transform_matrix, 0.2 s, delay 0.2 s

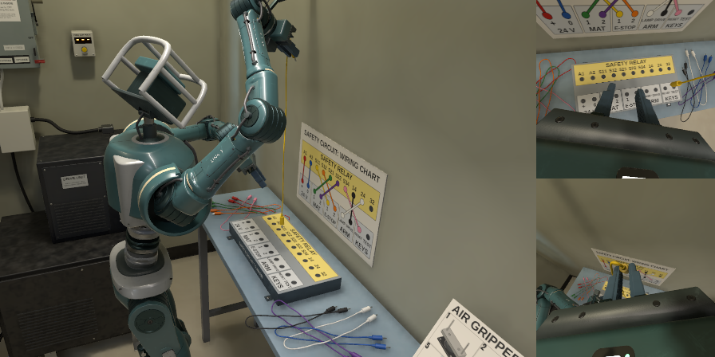R 418 -77 1597, 77 31 -56, 45 -89 12, 13. L 401 65 1142, 54 -19 -82, -33 -94 0, 36. Base. Camera -130 -1184 1774, 37 83 -42, 92 -39 3
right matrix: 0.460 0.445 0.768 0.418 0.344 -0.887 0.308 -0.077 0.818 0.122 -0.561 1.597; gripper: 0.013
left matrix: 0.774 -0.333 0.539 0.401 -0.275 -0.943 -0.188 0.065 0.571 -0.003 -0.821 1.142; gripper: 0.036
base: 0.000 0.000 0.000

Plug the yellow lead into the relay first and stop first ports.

right matrix: 0.453 0.487 0.746 0.432 0.297 -0.872 0.389 0.001 0.840 0.045 -0.540 1.597; gripper: 0.000
left matrix: 0.774 -0.333 0.539 0.402 -0.275 -0.943 -0.189 0.065 0.571 -0.002 -0.821 1.142
